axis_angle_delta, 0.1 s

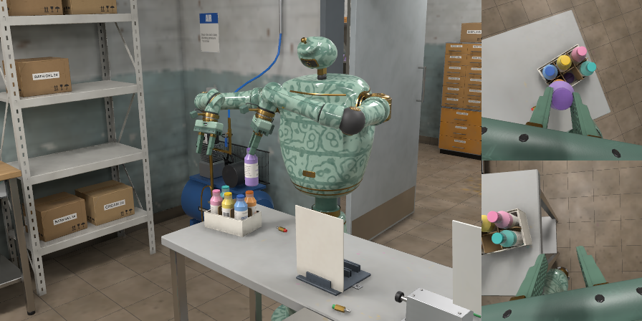R 429 -318 242, 35 0 -94, 1 -100 0, 44. L 489 -37 296, 27 -26 -93, -69 -73 1, 27. Base. Camera 1972 1072 765, -76 -59 -26, -61 79 -3

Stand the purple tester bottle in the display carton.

right position: 0.0 0.0 0.0; rotation: 0.93 -0.18 0.33 0.1
left position: 0.1 -4.6 0.1; rotation: -0.02 -0.06 -1.00 4.3; gripper: 2.1
base: 0.0 0.0 0.0
